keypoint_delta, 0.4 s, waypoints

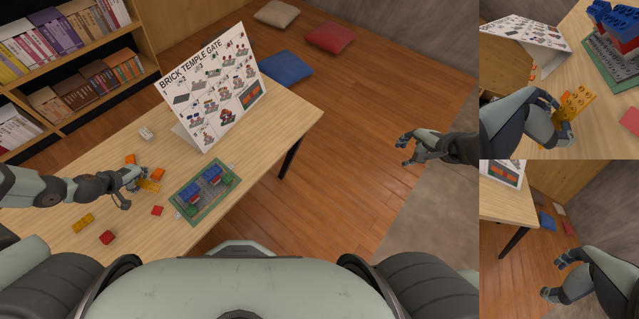R 441 484 275, 0 100 -1, 18 1 98, 44, tips 13 11 104, 20 67 105, 5 68 105, -8 34 55. L -326 649 256, 0 100 -2, -33 -1 -95, 17, tips 14 -19 91, 14 -58 92, 5 -38 53, -9 -36 47. Base. Head 0 62. Camera 1422, 0 88 47, 100 0 0

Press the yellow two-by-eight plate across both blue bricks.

R500500500501500505499500496t500500500i500501500m500500500r500500500 L570468526524499505495500480t501497498i501506498m500500500r500500500 B500500500
